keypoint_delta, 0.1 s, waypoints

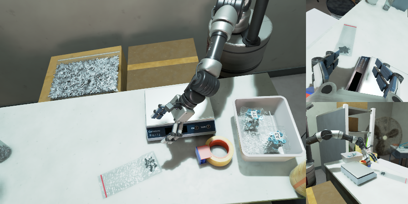R -74 766 415, -65 72 -22, -33 -1 95, 107. Camera 899, -11 81 58, 99 14 0

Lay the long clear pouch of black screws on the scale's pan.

R468552462558465445465467400
